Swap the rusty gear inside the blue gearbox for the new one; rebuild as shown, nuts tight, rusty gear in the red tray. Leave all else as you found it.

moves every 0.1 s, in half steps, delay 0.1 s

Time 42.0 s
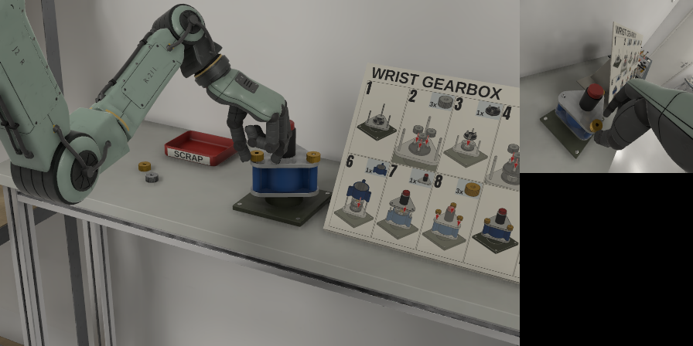C524 R499645597506599510597497475017t518531648i520580650m508552590r487549580e427618522

R472502505t501500500
R480500506t501498501
R494500502t501497501
hold
hold
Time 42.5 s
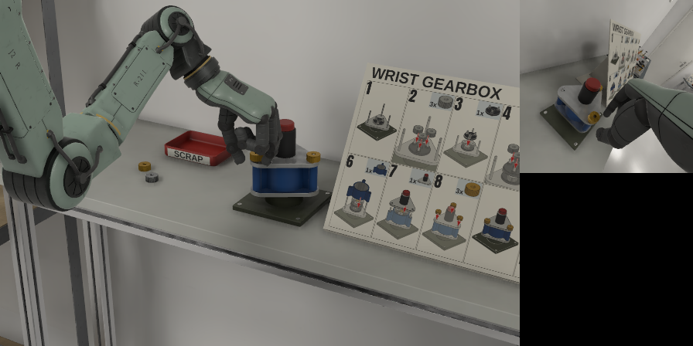C524 R495645597506599509597497475016t519532649i520580650m508552590r487549580e425619522

R485500503
R471500507
R473500518
R482500527
R499500520
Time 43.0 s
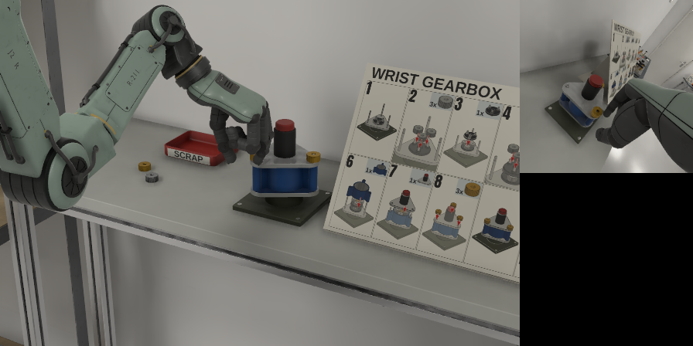C524 R489645600506599509597497474017t519532649i520583650m508553590r487549580e424619524

R515498512
R521500517
R517500522
R510500525i501495500
R507500522i501493499
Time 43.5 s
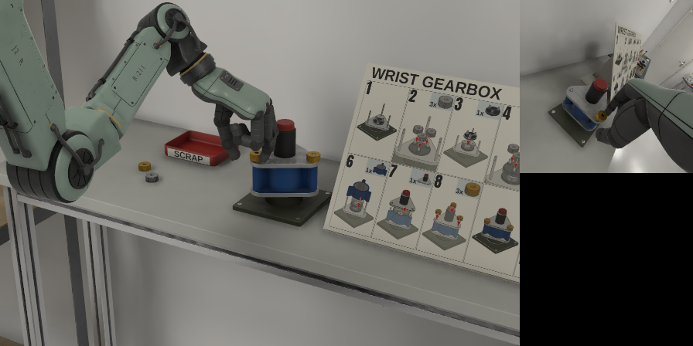C524 R493645603506599509597497474019t519532649i519586651m508553590r487549580e426617527

R526500509i501491499
R542500494
R529498483i500497500
R507498478i500502500
R502500477t499505499
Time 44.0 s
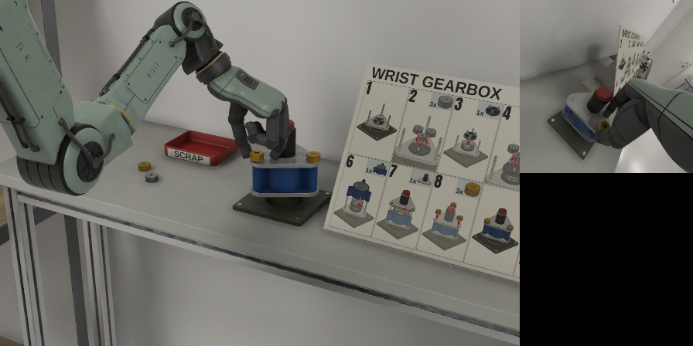C524 R498645602505599510597497475020t521526650i520579650m508552590r487549580e428617527

R508500476t498506499
R516500477t498508498
R519500482t498510498
R502500484t501511498
R478500488t503507499
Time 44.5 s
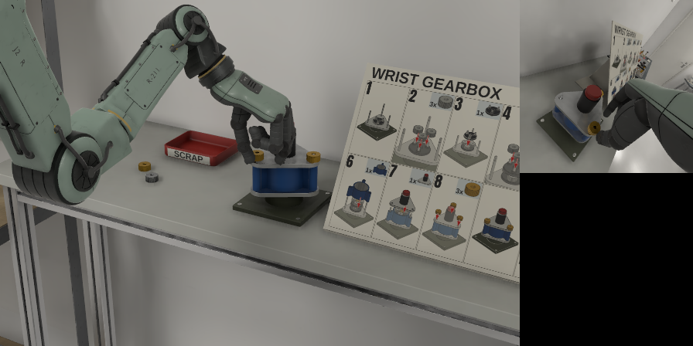C524 R500645597505599510597497475014t517533648i521580650m508553590r487549580e428618523

R453500498t502502500
R443498512t501497501
R455500523t501496501
R476502528t501496501
R499502520
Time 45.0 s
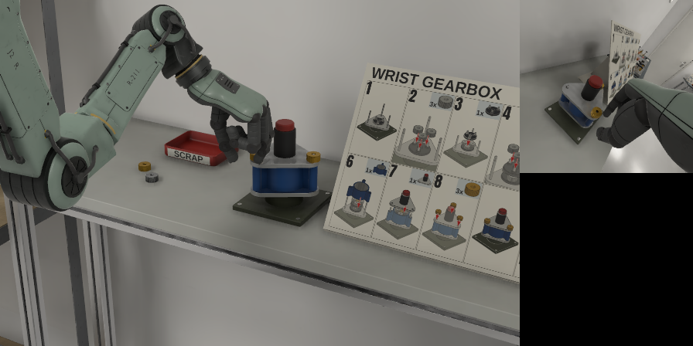C524 R489645600506599509597497475016t519532649i520582650m508553590r487549580e424619524

R515500512t500499500
R520500515
R519500521
R510502522i501494499
R503500519i501493499
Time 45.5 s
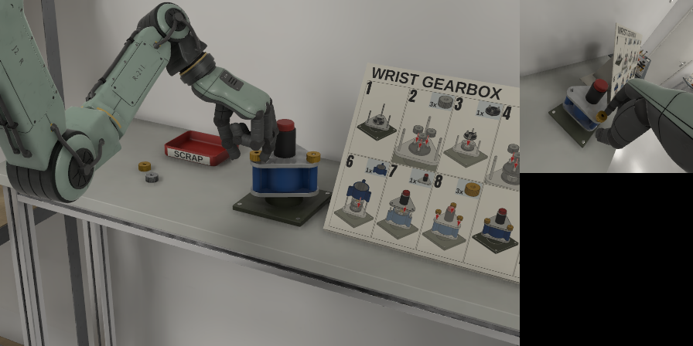C524 R493645603506599509597497474019t520532649i520586651m508553590r487549580e426617527

R509498503i501492499
R517498489t500501500i500496499
R514500488t500505500i500499500
Rt500508500i499502500
R502502499t500510500
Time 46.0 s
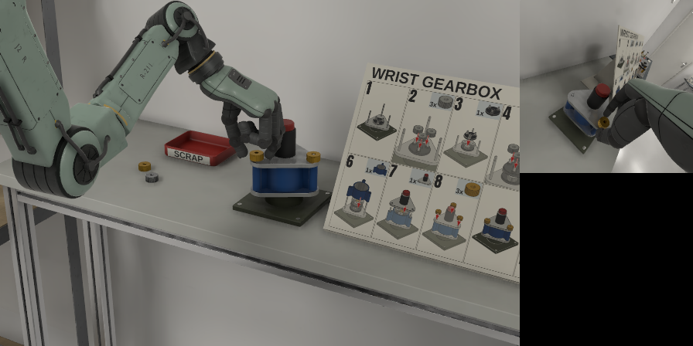C524 R496645603505599509597497475014t520534649i520582650m508552590r487549580e427617527

Rt500502499i500495499m500500499
Rt500505498i501490498m500500496r500500497
Rt501509496i502486497r500500496
R502498499t501510496i502489497m500500496
R502494499t501512497i501490498m500500496r500500497
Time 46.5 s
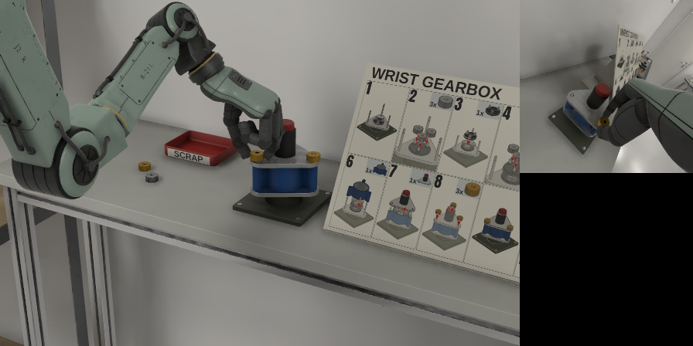C524 R496645603505599509597497475008t520537648i521576649m508552586r487549576e427617527

R500492500m500500496r500500497
R500492500m500500496r500500497
Rm500500496r500500497
R502498499t502512497i502488497m500500496r500501497
hold
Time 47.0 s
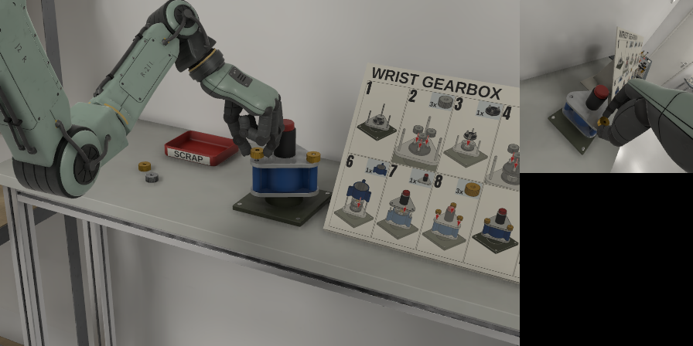C524 R496643603506599509597497475007t519538648i521576650m508553580r487549572e428617527

Rm500501497r500501497
R500496500t501512497i501490497r500501497
R500482500t501510498i501492498m500501498
R495470503t501509498i501493498r500502498
R466480518t501508498
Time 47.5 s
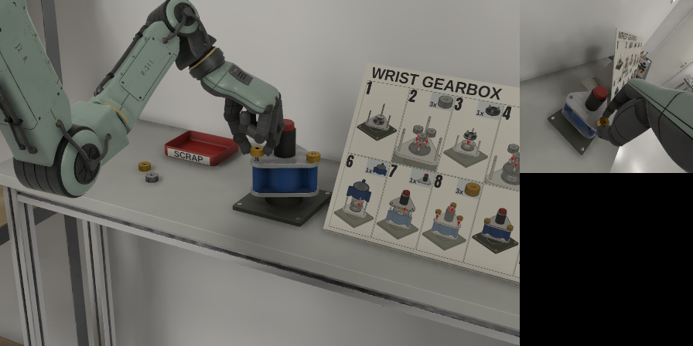C524 R496640603506599510597497475008t520538649i521576650m508554576r487551568e428616528

R436500534i501493498
R418522543t501507498i501494498
R412534548
R410538546
R412540545
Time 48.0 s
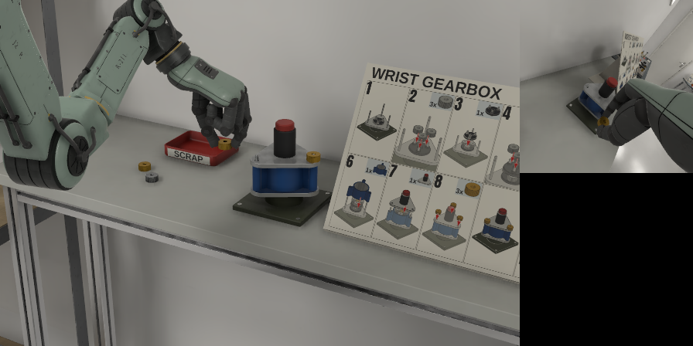C524 R474646614506599509597496475008t520538648i521577649m508554576r487552567e420615533

R412540545
R412540545
R410540546
R412540548
R413538547
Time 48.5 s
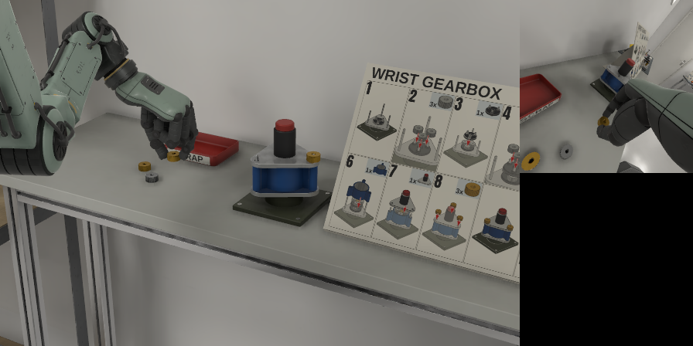C524 R451656626506599509597496475008t520538648i521577649m508554576r487552567e412612540

R414538544
R420534542
R433528536
R452520525
R470514516
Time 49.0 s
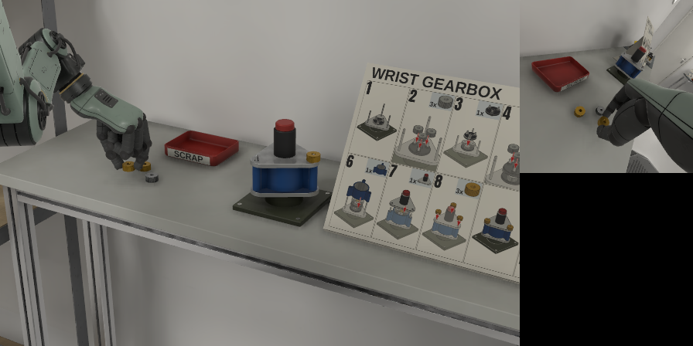C524 R429666638506599509597496475008t520538648i521577649m508554576r487552567e404605551

R486506507
hold
hold
hold
R499508498
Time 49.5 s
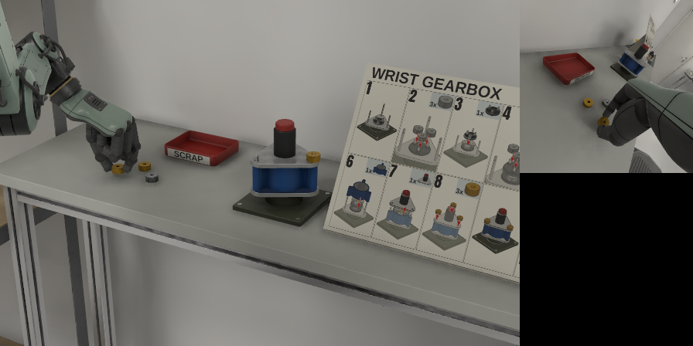C524 R427667639506599509597497475008t520538648i521577649m508554576r487552567e403604552

R499514498
R497514499
R498510501t501505499i500496499
Rt500502500i500499500
Rt500499500i500501500
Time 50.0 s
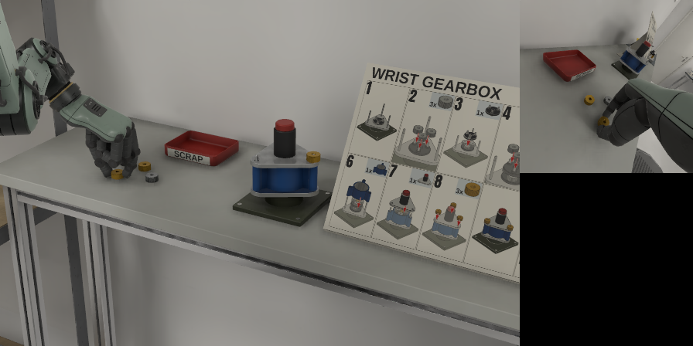C524 R427670639506599509597497475008t520538648i521577649m508554576r487552567e403604552

hold
Rt500498500
Ri500501500
Rt500497500i500502500
R500496500
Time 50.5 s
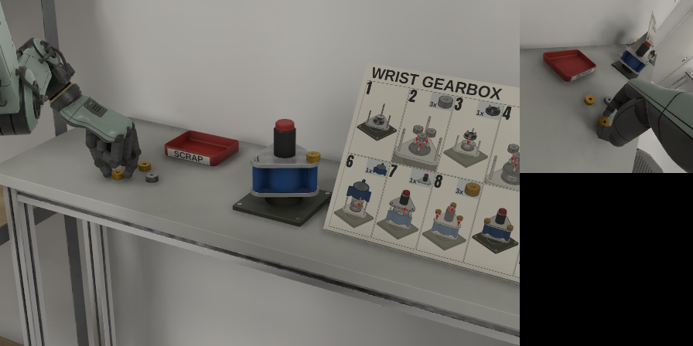C524 R427670639505599509597497475011t519536648i521580650m508554576r487552567e403604552

R500470500t500497500
R502440499t501497500m500499505r500498504
R511416495t500497500m500498508r500498506
R527404489500496500500m500499510r500499506
R548418482496484501500m500498505r500499507
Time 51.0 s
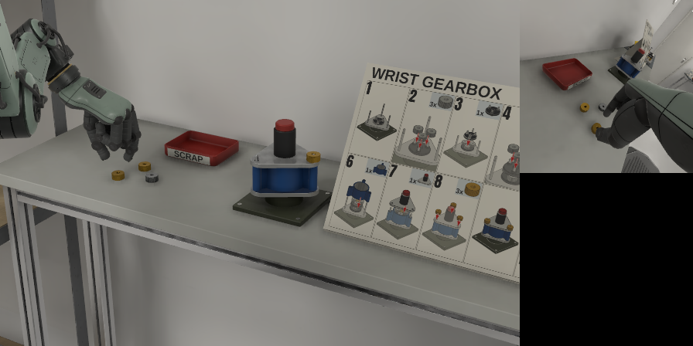C524 R429652638505599510597497476016t520532648i521581650m508552583r487550572e404606550

R571442476491468501500i499500500m500499504r500499506
R588458470488458501500m500500503r500498505
R599464465488454501500r500499503
R605468463489454498500m500501502
R607470462491454497500m500501502
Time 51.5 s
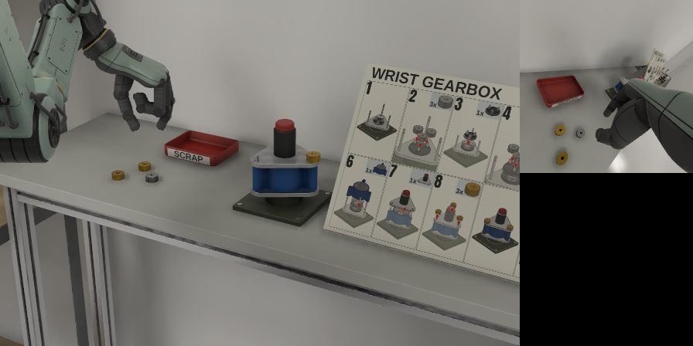C524 R450640630502600503599498511016t519531648i520581650m508551588r487548579e415613539

R606472460491454497500
R606472460489456495500
R607472462491456494500
R604470461491454494500
R606470460492454491500
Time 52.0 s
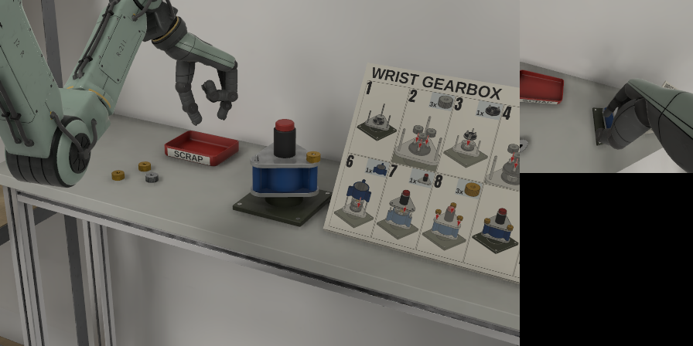C524 R483632618507600494582498557016t519531648i520581650m508552589r487548579e427615531

R606470460492454491500
R603472460492454491500
R603472460493454490500
R600480462495452489500
R589492464495450489500
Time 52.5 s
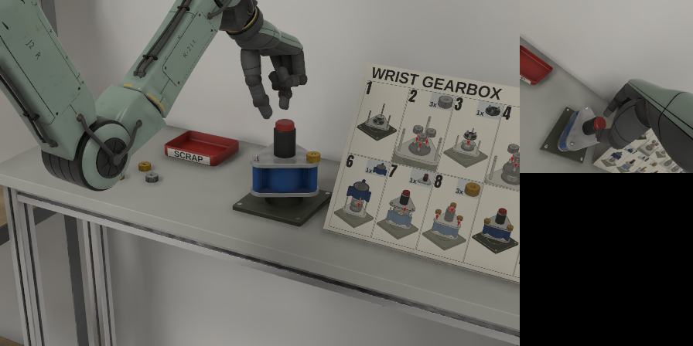C524 R513624607519598492549497587016t519531648i520581650m508552589r487548579e443613527

R574520470497464492500
R559548477499484496500
R534570487499494498500
R509580496
R498570501
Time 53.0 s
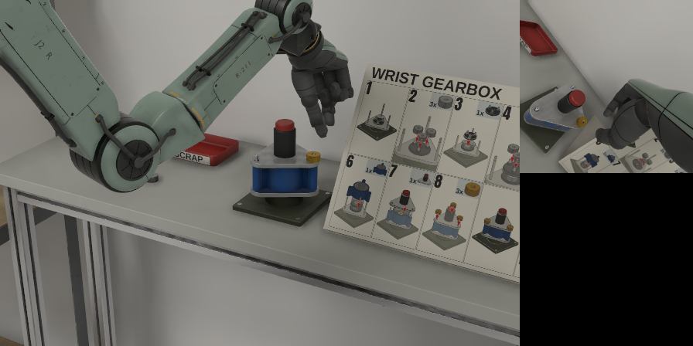C524 R526636601523597494532498595016t519531648i520581650m508552589r487548579e447613522

R496552501
R497528499
hold
hold
R498500501
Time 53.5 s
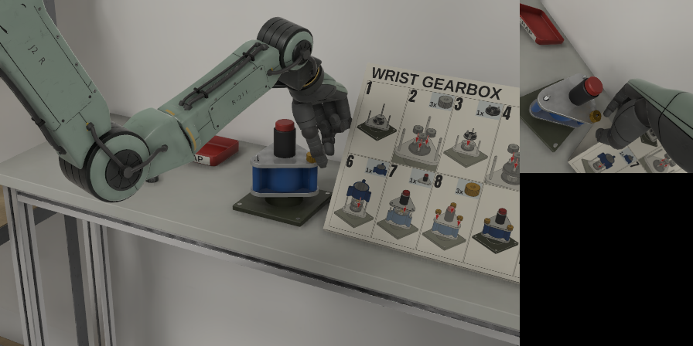C524 R526645601524597494532498595016t519531648i520581650m508552589r487548579e445614521

hold
hold
R485500486
R472500476
R475500488
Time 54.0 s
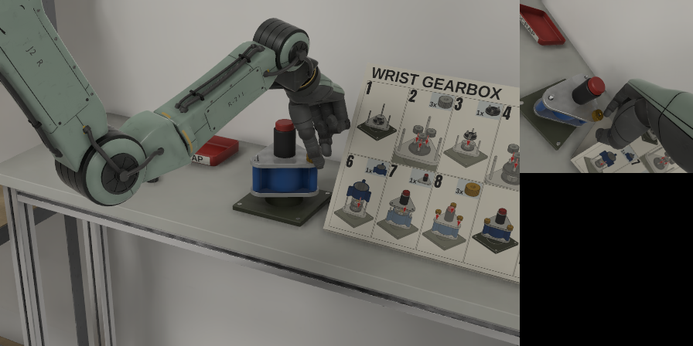C524 R523645598524597495532497595018t519531648i519585650m508552589r487548579e442616518

R483500507500500500500
R480502513i501494499
R477502508i501493499
R476500500i501491499
R478500496i501490499
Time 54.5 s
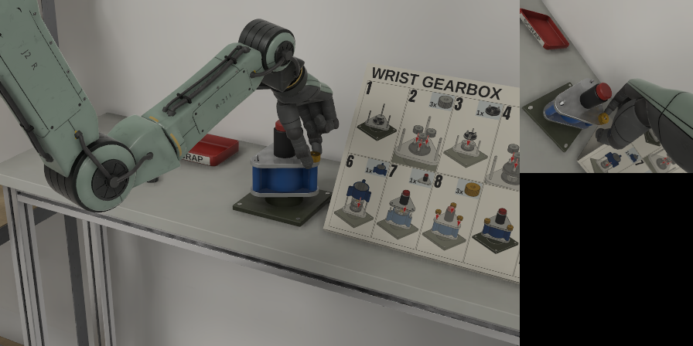C524 R519645601524597495533497595020t519531648i519588651m508552590r487548579e440617518

R482502512i502488498
R491502533i502486498
R511500538i501491498
R524500532i500501500
R522500512i499505501
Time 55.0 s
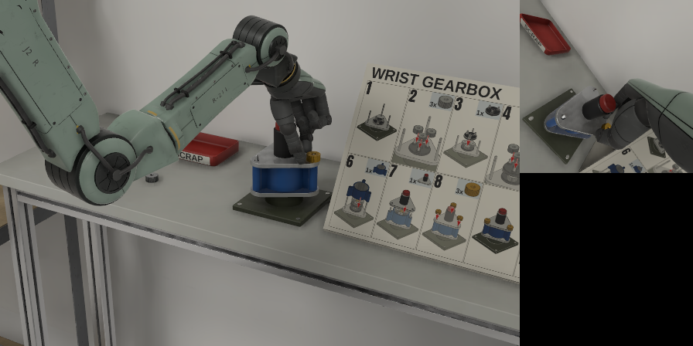C524 R519645608524597494532498595019t519526649i521575649m508552590r487548579e442615522

R517498493t501505500i499507502
R519498489t499507499
R523500492t497507499
R526500499i500501500
R524500503t496509499
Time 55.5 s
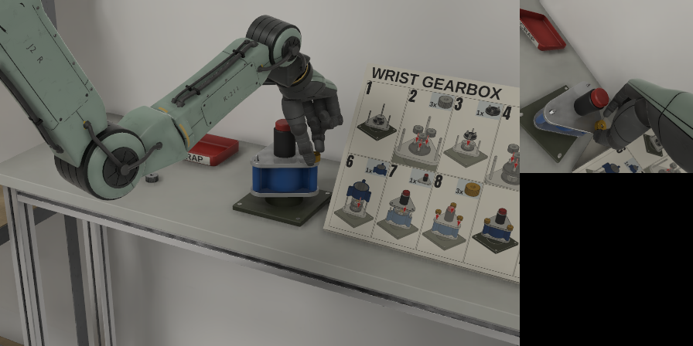C524 R524645606524597494532498595021t520527649i520581650m508552590r487548579e445614523

R517500489
R506498469t499509499
R488498460t501503499
R474500465t501497500
R475500488
